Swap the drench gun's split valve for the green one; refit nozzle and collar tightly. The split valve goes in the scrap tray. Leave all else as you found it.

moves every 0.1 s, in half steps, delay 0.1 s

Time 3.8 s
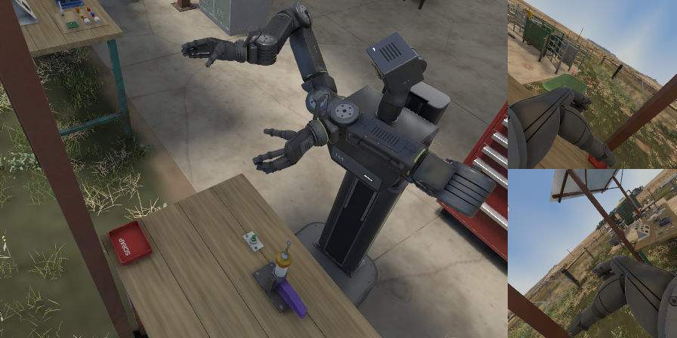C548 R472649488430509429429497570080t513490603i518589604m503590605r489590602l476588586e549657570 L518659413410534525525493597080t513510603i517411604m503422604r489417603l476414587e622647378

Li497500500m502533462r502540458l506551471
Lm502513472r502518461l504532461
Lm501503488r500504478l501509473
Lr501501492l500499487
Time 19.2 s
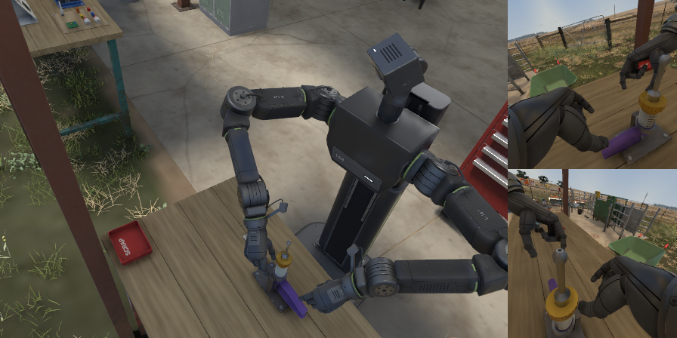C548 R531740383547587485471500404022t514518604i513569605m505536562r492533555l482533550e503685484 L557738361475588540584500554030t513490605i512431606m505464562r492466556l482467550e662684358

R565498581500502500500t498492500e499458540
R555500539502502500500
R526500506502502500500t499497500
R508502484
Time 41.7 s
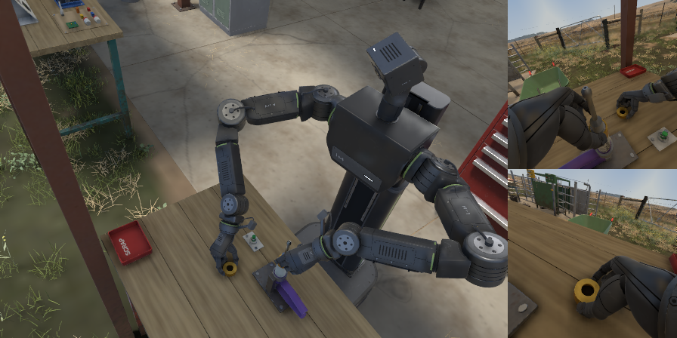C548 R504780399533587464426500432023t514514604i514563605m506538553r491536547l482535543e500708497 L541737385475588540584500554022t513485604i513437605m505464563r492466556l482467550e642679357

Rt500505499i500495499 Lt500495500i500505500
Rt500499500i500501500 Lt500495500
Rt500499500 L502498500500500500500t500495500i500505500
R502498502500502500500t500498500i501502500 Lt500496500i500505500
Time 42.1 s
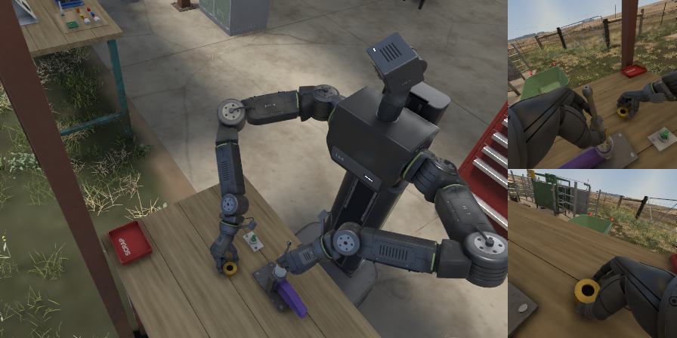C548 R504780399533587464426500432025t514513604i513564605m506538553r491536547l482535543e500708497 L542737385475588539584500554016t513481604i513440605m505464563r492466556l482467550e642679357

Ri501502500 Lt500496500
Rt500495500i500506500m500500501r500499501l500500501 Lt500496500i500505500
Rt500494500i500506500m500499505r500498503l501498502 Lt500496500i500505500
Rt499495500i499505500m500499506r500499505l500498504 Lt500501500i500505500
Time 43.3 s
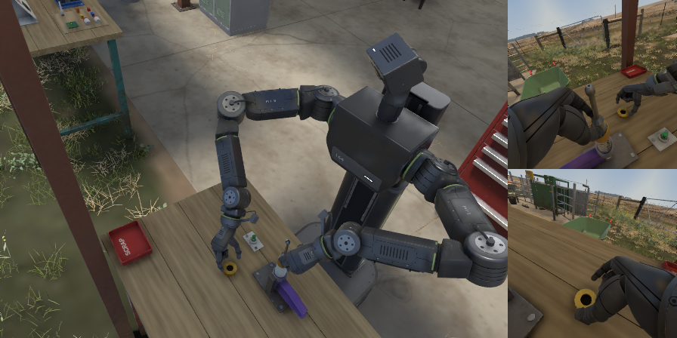C548 R505770399532587463425500433036t513506604i513572605m506536562r491534554l482533548e499701499 L542736385475588540584500554007t513475604i513448605m505463559r492466552l482467547e642679357

R570366521500514500500l501500501 L502446500m500500497r500500498l500500498e506470508
R574366521500514500500l500500501 L508456486500502500500r500500498l500500498e514478506
R576366521500514500500l500500501 L516470464500506500500t501488497m500500498r500500498e526492502
R576366521500514500500 L523484430500510500500e538510498
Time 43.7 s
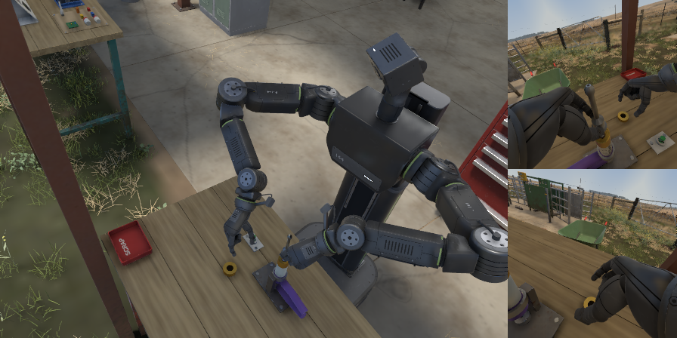C548 R516747402530587461421499439036t513506604i513572605m506536562r491534556l482533549e499688503 L542728384475588540584500554006t513474604i513447605m505463555r492467550l482467545e645675358

R578370515500514500500e516420488 L529490398500514500500m500499498r500499499l500499499e542524495
R584390491502512500500 L520494376500516500500
R588416461 L510494368500516502500
R579450439502504500500 L500496380500516502500i502512496r499499499l500499499
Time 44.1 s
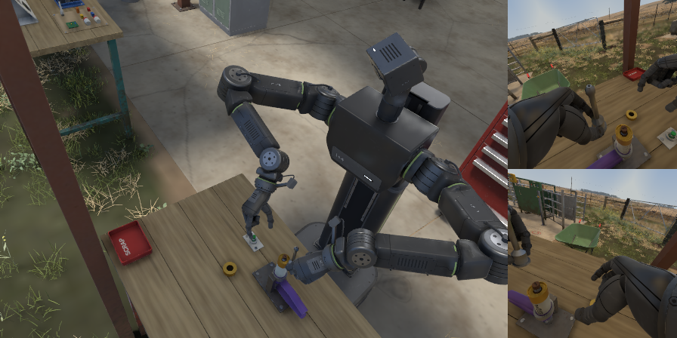C548 R526730403527587459417499445036t513506604i513572605m506536562r491534556l482533550e500679501 L545727372478588541587499549007t513474605i513447605m506462553r492466548l482466544e650677358

R565476435 L497498400500512502500
R543492451 L497500436
L500498468498504500500
Lr500499499
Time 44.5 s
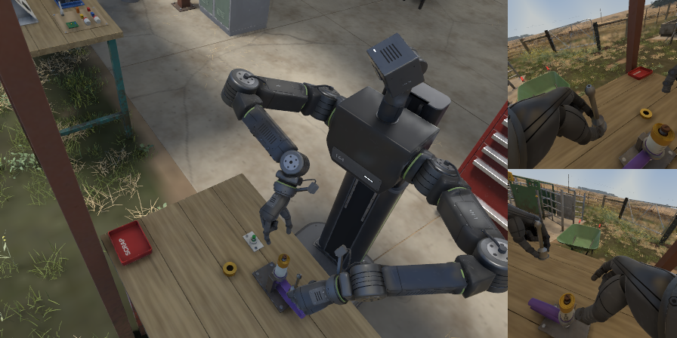C548 R536725393526588459416500446036t513506604i513572605m506536562r491534556l482533550e504674488 L544726355480588543591499542007t513475605i513448605m506462553r491465548l482465543e649683356

L500496502
hold
hold
hold
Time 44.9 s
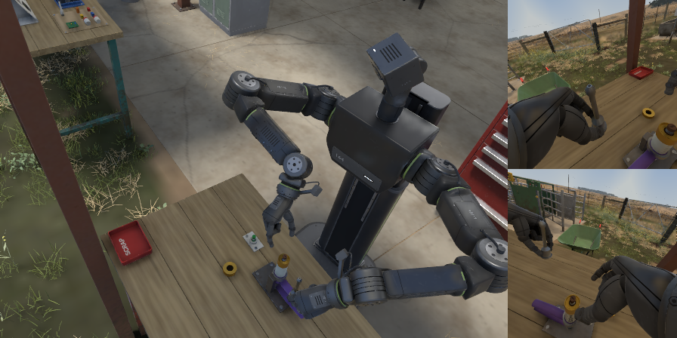C548 R537725392526587459416500446036t513506604i513572605m506536562r491534556l482533550e505674486 L544726353481588543591500542007t513475605i513448605m506462553r491464547l482465543e648683356

hold
hold
L500498504
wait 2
R504514496t500505500i500495500 L500498502
R510530488
R514546480t500505500
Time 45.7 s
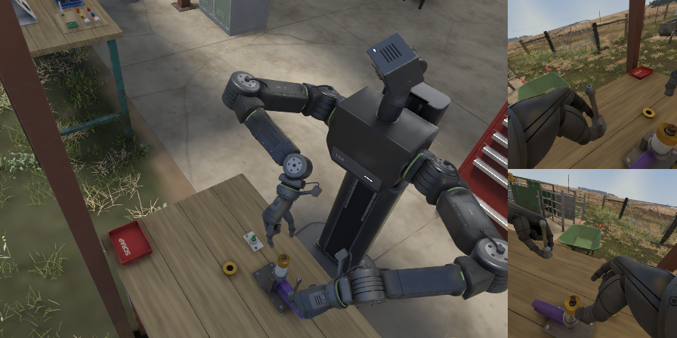C548 R537725392526587459416500446032t513508604i513570605m506536562r491534556l482533550e505675486 L544726353481588543591500542007t513475605i513448605m506462553r491464547l482465543e648683356

R516552476498502500500t500504500i500495500
R516548478t500504500i500495500e508526464
R514540484t500504500i500495500e508520470
R512528490t500504500i500495500
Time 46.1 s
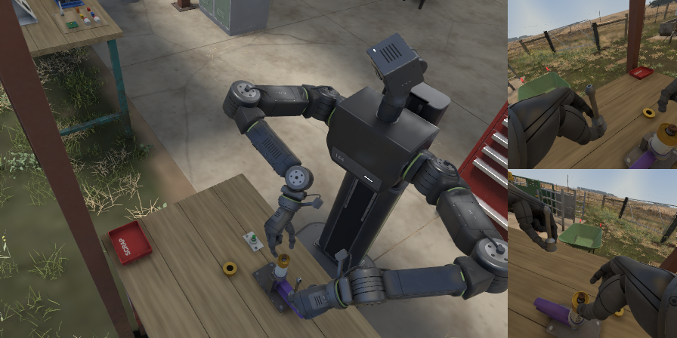C548 R540733388526587459416500446024t513513604i513564606m506536562r491534556l482533550e506679481 L544726353481588543591500542007t513475605i513448605m506462553r491464547l482465543e648683356

R506518494t500504500i500494500
R504510498t500504500i500494500
Rt500504500i500494500
Rt499504500i500494500
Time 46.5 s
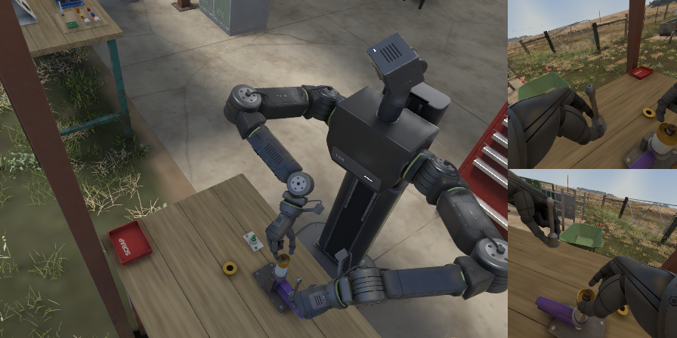C548 R541736386526587458415500447016t513518604i513557606m506536562r491534556l482533550e507680478 L544726353481588543591500542007t513475605i513448605m506462553r491464547l482465543e648683356

Rt499504500i500494500
Rt500504500i501494500
Rt500505500i501494500
Rt500505500i501494500
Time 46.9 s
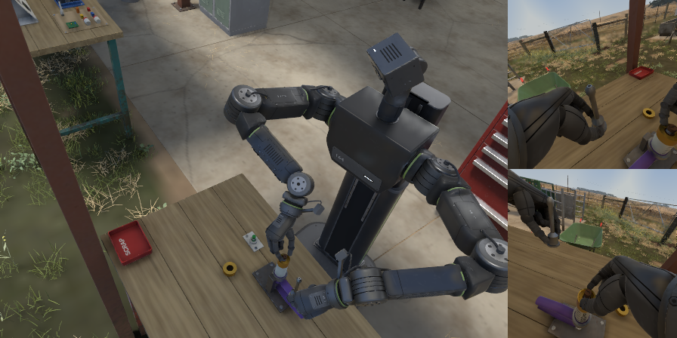C548 R541736386526587458415500447008t513522604i513550606m506536562r491534556l482533550e507681478 L544726353481588543591500542007t513475605i513448605m506462553r491464547l482465543e648683356

Rt500505500i500494500
Rt500505500i500495499
Rt501504499i501494498r500500499
Rt501507498i502492497m500500498r500500497l500500498
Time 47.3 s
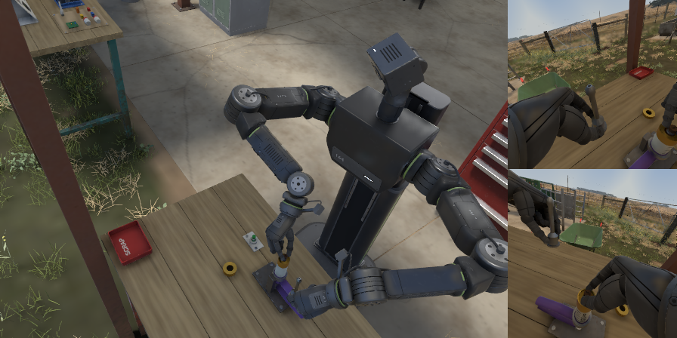C548 R541736386526587458415500447003t513525605i513547606m506536562r491534556l482533550e507681478 L544726353481588543591500542007t513475605i513448605m506462553r491464547l482465543e648683356

Rm500500497l501500498
Rt500509497i501491497
Rm500500497r500500498l501500498
R500494504r500500498
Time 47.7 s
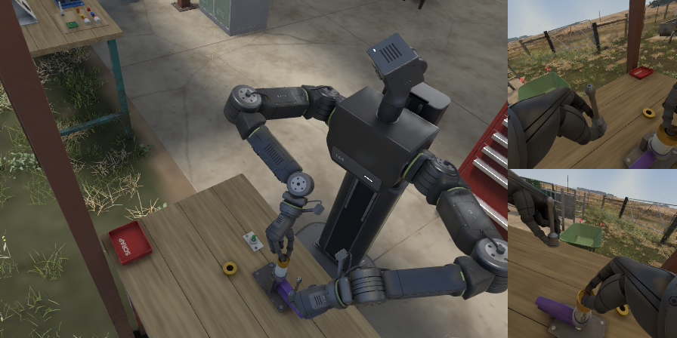C548 R541736386526587458415500447002t512526604i514546606m506536559r492534553l482533548e507681478 L544726353481588543591500542007t513475605i513448605m506462553r491464547l482465543e648683356

R500486504
R500468504t501508498m500500498r500500498l500500498
R498452504
R480448508500508498500
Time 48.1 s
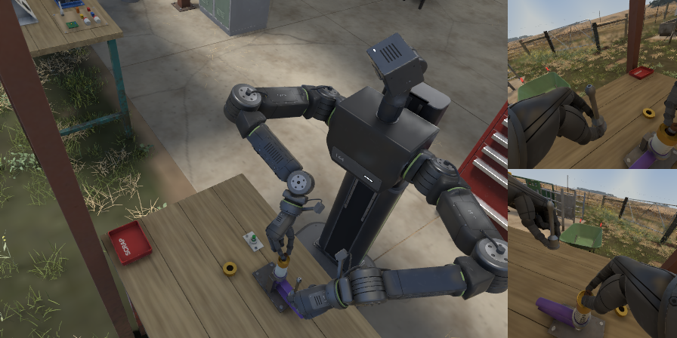C548 R540734386526587458415500447002t512526604i514546606m506537557r492534551l482533546e507680478 L544726353481588543591500542007t513475605i513448605m506462553r491464547l482465543e648683356

R456454517498516498500 Lt500488496r500499500
R422472525498526498500
R392488535496534500500
R374508540496536500500
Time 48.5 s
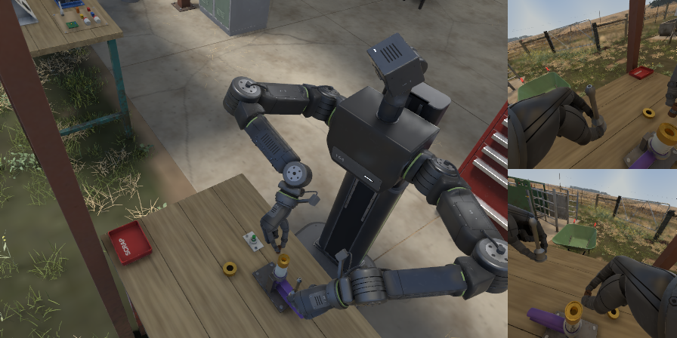C548 R533728389523587456411500454002t512526604i514546606m506536556r492534550l482533545e506677482 L544726353481588543591500542007t512474604i513448605m506462553r492464547l482465543e648683356

R369522542496534500500m500501499r500501499l500501499e475520562
R367532542498530500500e477524560
R367536542498528500500e481524556
R367538542498528500500
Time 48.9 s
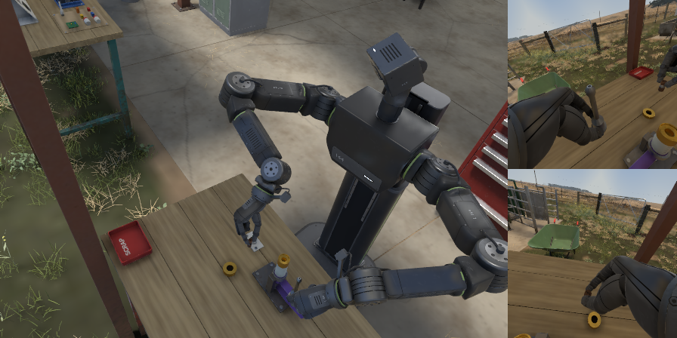C548 R511731395514586450404500472003t512526604i514546606m506537555r492535549l482534544e501680494 L544726353481588543591500542007t512474604i513448605m506462553r492464547l482465543e648683356

R367540542498528500500
R367540542498528500500
R367540542498528502500
R369540542498528502500
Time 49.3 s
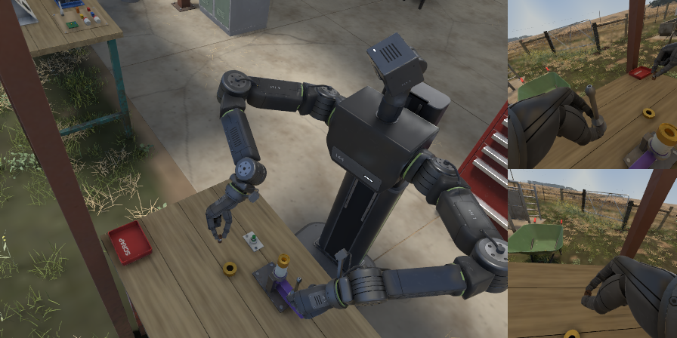C548 R492737401508585448401500484003t512526604i514546606m506537555r492535549l482534544e500683500 L544726353481588543591500542007t512474604i513448605m506462553r492464547l482465543e648683356

R369538542498528500500
R369538542498528500500
R367538542496528500500e496526506
R367540542496528502500e498522502
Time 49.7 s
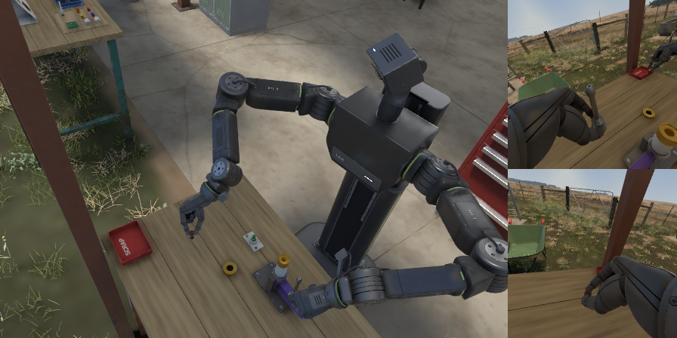C548 R472743407501585447400500499003t512526604i514546606m506537555r492535549l482534544e499688504 L544726353481588543591500542007t512474604i513448605m506462553r492464547l482465543e648683356

R367538542496528502500
R369538542498528500500
R368538540498528500500
R368538540498528500500
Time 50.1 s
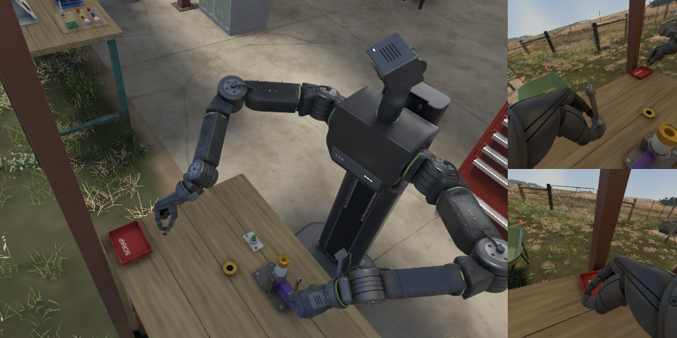C548 R451749413493584446401500513003t512526604i514546606m506537555r492535549l482534544e498692505 L544726353481588543591500542007t512474604i513448605m506462553r492464547l482465543e648683356

R372540538498528502500
R390552533498524502500 Lt502488497i502511497
R414564527498520502500
R448568517
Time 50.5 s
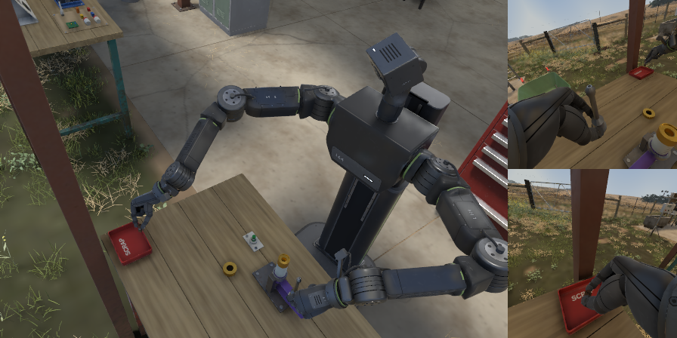C548 R432756419486583447404501526003t512526604i514546606m506537555r492535549l482534544e498697500 L544726353481588543591500542007t512474604i513447605m506462553r492464547l482465543e648683356

R474564508
R492544502
hold
hold
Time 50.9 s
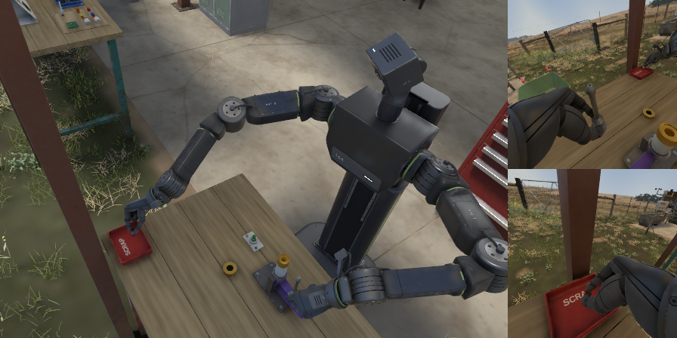C548 R426766421484583447405500530003t512526604i514546606m506537555r492535549l482534544e500704494 L544726353481588543591500542007t513474604i513447606m506462553r492464547l482465543e648683356

hold
hold
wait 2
R502512502
R502524502t502508498r500501499
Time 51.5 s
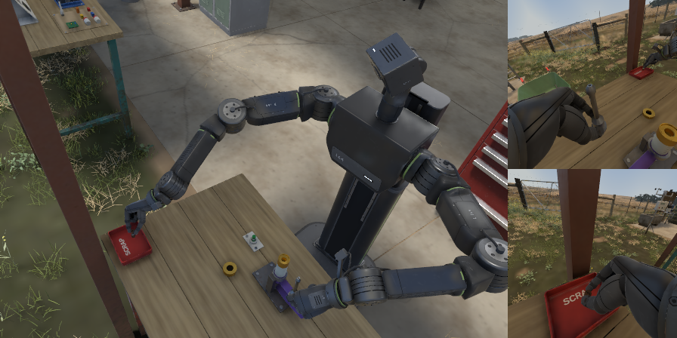C548 R426767420483583447405500530003t512526604i514546606m506537555r492535549l482534544e500705494 L544726353481588543591500542007t513474604i513447606m506462553r492464547l482465543e648683356

R502538502
R504542502
R504536502
R504528502
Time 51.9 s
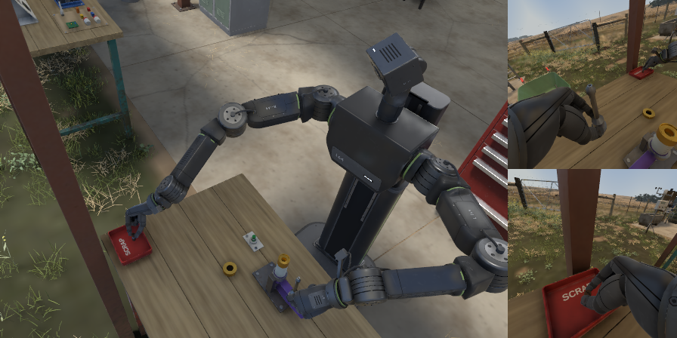C548 R426772420483583447405500530003t513526604i514546606m506537555r492535548l482534544e501708492 L544726353481588543591500542007t513474604i513447606m506462553r492464547l482465543e648683356

hold
hold
hold
hold
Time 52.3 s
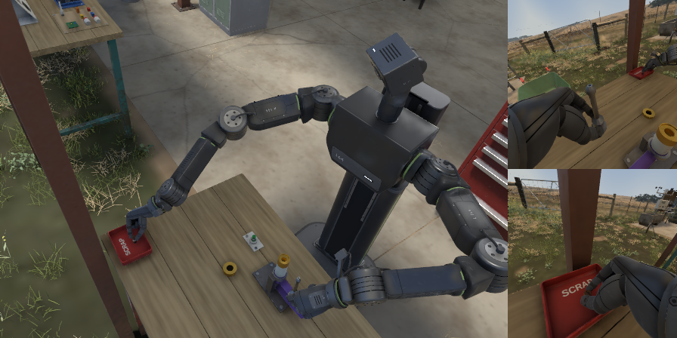C548 R427775420483583447405500530003t513526604i514546606m506537555r492535548l482534544e501710491 L544726353481588543591500542007t513474604i513447606m506462553r492464547l482465543e648683356

hold
hold
R502500502500502500500t500504499i501496499
Rt499500500i500500501
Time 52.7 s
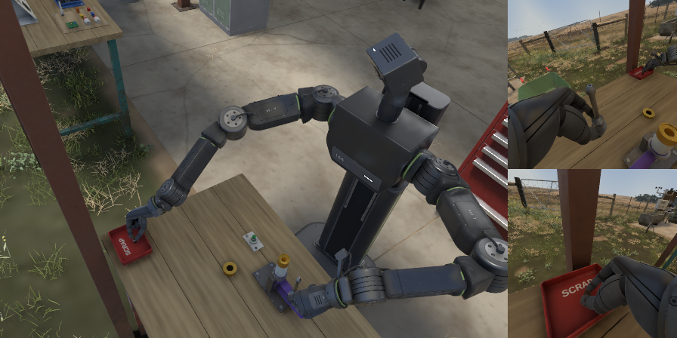C548 R427775420483583447405500530003t513526604i514546606m506537555r492535548l482534544e501710491 L544726353481588543591500542007t513474604i513447606m506462553r492464547l482465543e648683356

Rt500499500i500501500 Lt503489496
R502500502500502500500t500498500i500501499
Rt500498500i499502499
R504496502t500498500i499505500
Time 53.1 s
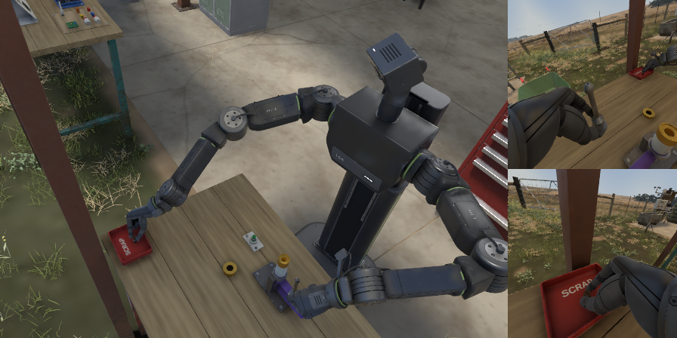C548 R426775420483583447405500531006t513523605i514545606m506537555r492535548l482534544e501710490 L544726353481588543591500542006t515474604i513447606m506462553r492464547l482465543e648683356

R504482502t500492500i499516499m500499503r500499502l500500501
R504466502t500492500i499519498m500499505r500498503l500500503 Lt500489497i502513496
R508446502500498500500t500496500i500510498m500500505r500499505l500499502
R516432504500492500500t500501500m500500504l500500501
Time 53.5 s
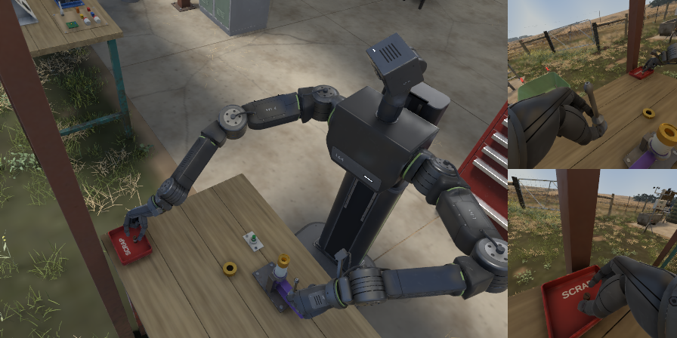C548 R427772420483583447405500532019t513516605i513559605m506536559r492534551l482534546e501709491 L544726353481588543591500542007t515474604i513447606m506462553r492464547l482465543e648683356

R538440506500480502500t500504500i500498501r500500503l500500501
R560454509502468502500
R582472511502456502500m500500501r500500502l500500501e487464576
R594484513504450502500l500500501e491470576
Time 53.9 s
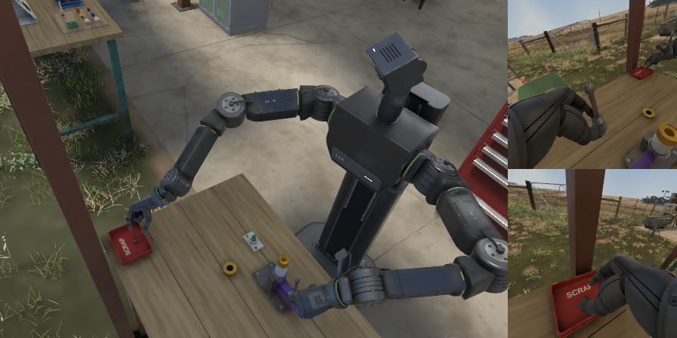C548 R432764421487583446402499522016t513519605i513559606m506536562r492534554l482534547e499703499 L544726353481588543591500542007t514474604i514447605m506462553r492464547l482465543e648683356

R600490511504448502500l500500501e495474570
R602494511504448502500l501499503
R602494511504448500500l501499502
R602494511504448500500
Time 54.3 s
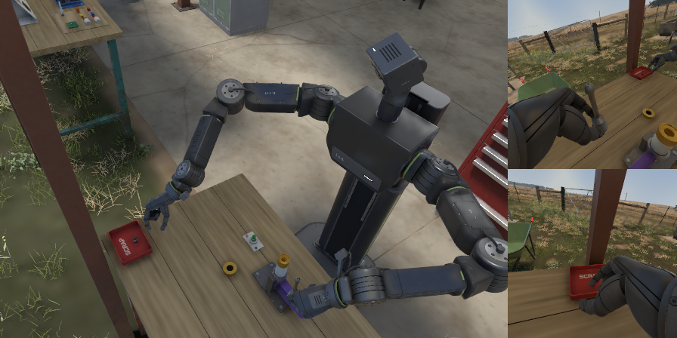C548 R449762422502585447400497492015t513520605i513559606m506536562r492534556l482533550e498698513 L544726353481588543591500542007t514474604i514447605m506462553r492464547l482465543e648683356

R604494513504446500500
R604494511504446502500
R604494511504446502500
R604494509504448502500
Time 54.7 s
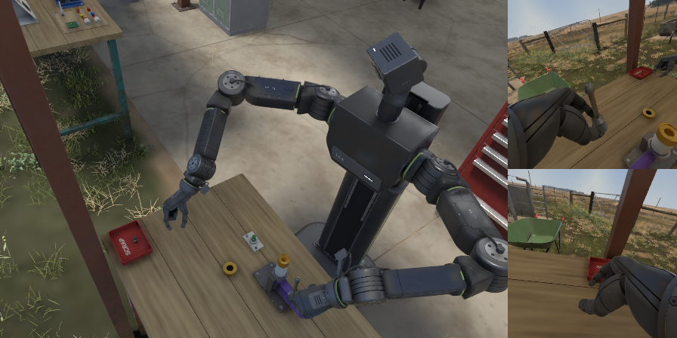C548 R465761423515586451406497465015t513520605i513559606m506536562r492534556l482533550e499695520 L544726353481588543591500542007t514474604i514447605m506462553r492464547l482465543e648683356

R604494511504448502500
R604494509504448500500e504484522
R604494509504446500500e504488520
R604494509504446500500e504494518
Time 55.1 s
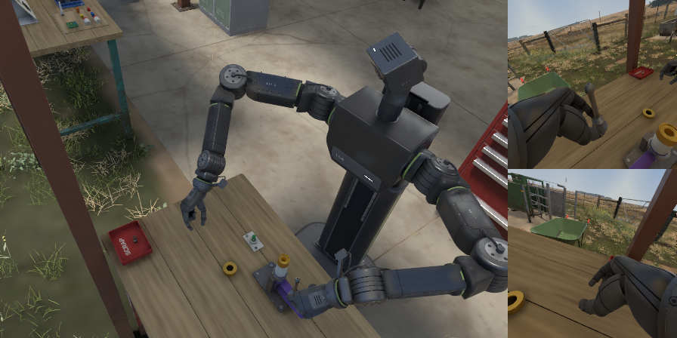C548 R479761424525587458417497445015t513520605i513559606m506536562r492534556l482533550e499693524 L544726353481588543591500542007t514474604i514447605m506462553r492464547l482465543e648683356

R604494509504446502500e502498512 Le496500500
R604494509504446502500e502500510
R604494509504446502500e500502502
R604496509504448502500
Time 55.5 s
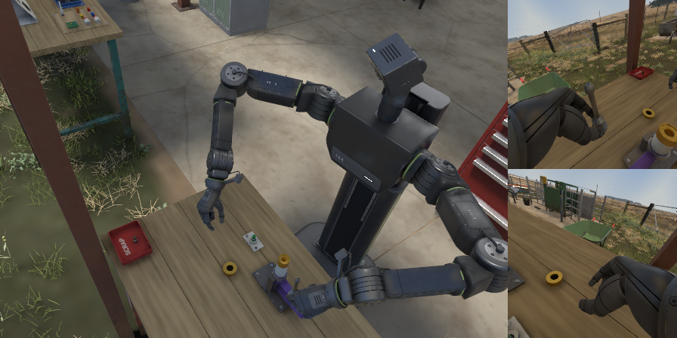C548 R494760426534588468435498424015t513520605i513559606m506536562r492534556l482533550e500693527 L544726353481588543591500542007t514474604i514447605m506462553r492464547l482465543e648683356

R606494507504448502500 Lt499488497
R604498507504450502500
R598520503502456500500
R586544501502466500500
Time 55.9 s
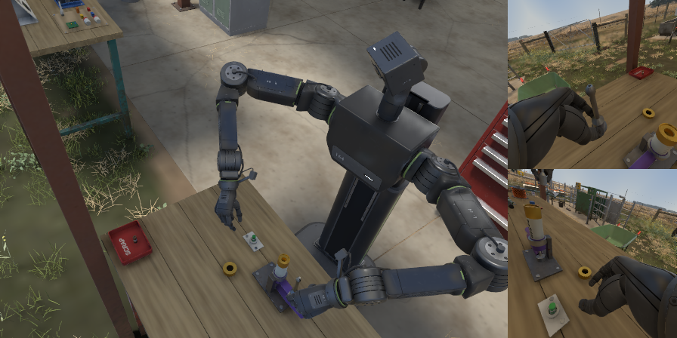C548 R510760427540590480458499409015t513520605i513559606m506536562r492534556l482533550e500693526 L544726353481588543591500542007t512474604i514447605m506462553r492464547l482465543e648683356

R568558497502478500500
R550560495 Lt502488497
R536556494
R528548496
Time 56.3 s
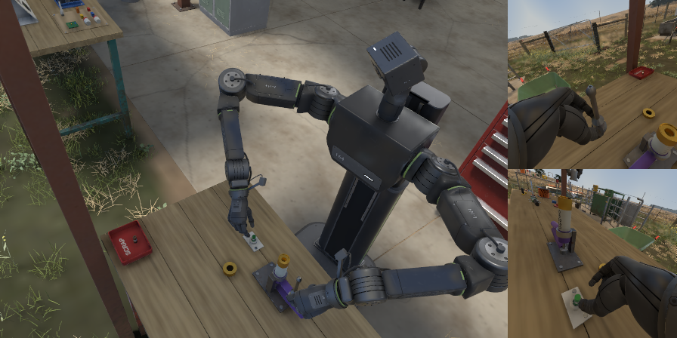C548 R520769426542590487469500405015t513520605i513559606m506536562r492534556l482533550e499697521 L544726353481588543591500542007t512474605i514447605m506462553r492464547l482465543e648683356

R522536496
R516526498
hold
hold
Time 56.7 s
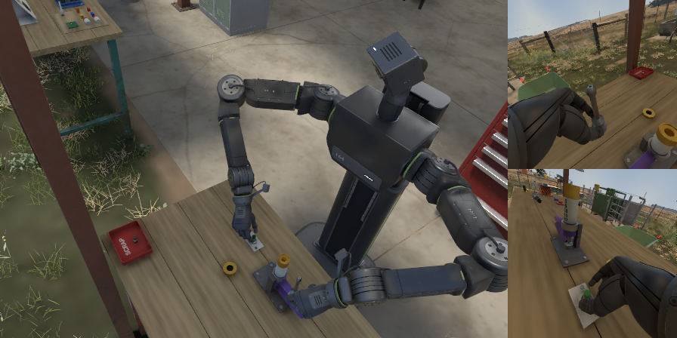C548 R523774425542590487470500405015t513520605i513559606m506536562r492534556l482533550e499700519 L544726353481588543591500542007t512474605i514447605m506462553r492464547l482465543e648683356

hold
Lt503488496i501512496
hold
hold
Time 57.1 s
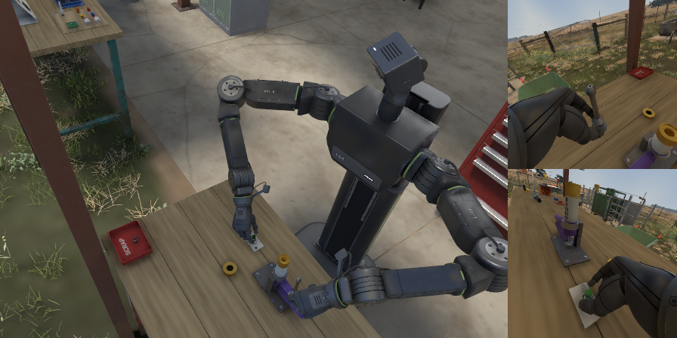C548 R523774425542590487470500405015t513520605i513559606m506536562r492534556l482533550e499701519 L544726353481588543591500542007t513474605i513447605m506462553r492464547l482465543e648683356

R500500502498498500500t500506500i500493500
R498500502
Ri500493500
R500500502500500500500t500505500i501493500
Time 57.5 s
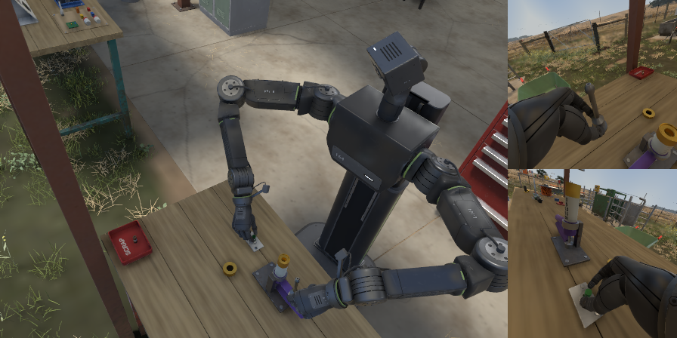C548 R523774425542590486470499405008t513524605i513553606m506536562r492534556l482533550e499701519 L544726353481588543591500542007t514474604i513447605m506462553r492464547l482465543e648683356

Rt500505500i501493500 Lt500489497
Rt499505500i501493500
Rt499502499i500496498
Rt500507498i501492497m500500499r500500498l500500499
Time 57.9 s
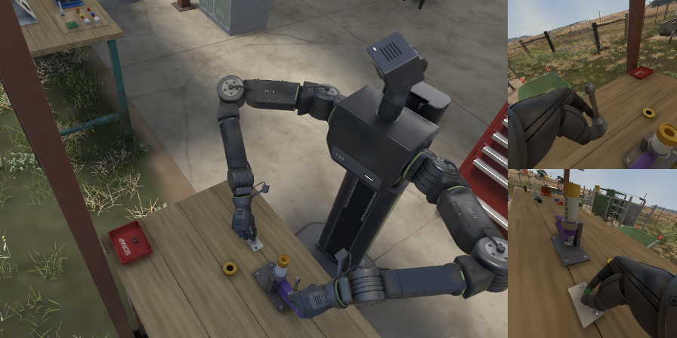C548 R523774425542590486470500405002t513527605i513548607m506537562r492534556l482533550e499701519 L544726353481588543591500542007t514474605i513447605m506462553r492464547l482465543e648683356

Rt501508497i501492497m500500497l500500498
Rt501510497i501492497r500500497
R502492502m500500497l501500498e498488496
R502484502t501508498m500500497r500500498l501500498
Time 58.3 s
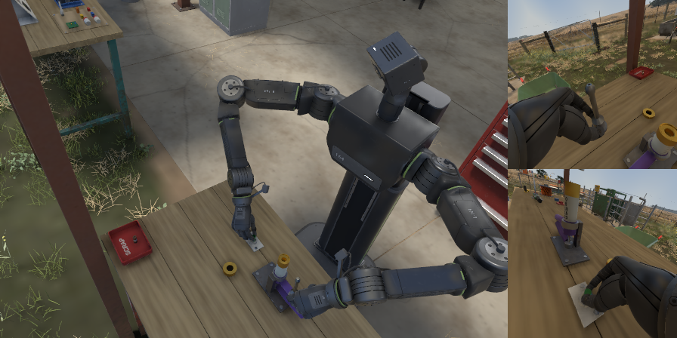C548 R523775425542590486470500405001t513528605i513548606m506537559r492534553l482533548e499701519 L544726353481588543591500542007t514474605i513447605m506462553r492464547l482465543e648683356

R502464502
R502442500500502500500m500500497r500500498l500500498
R506420496500504500500
R510406488500508500500
